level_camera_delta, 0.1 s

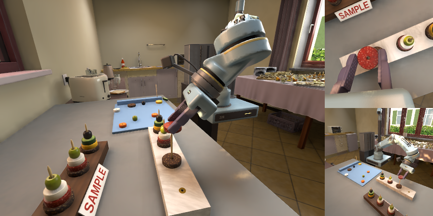R 21 133 316, -67 74 3, 3 -1 100, 38. Camera 269, -1 32 95, 100 4 0

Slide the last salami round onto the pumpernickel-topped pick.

R498510500500500500499
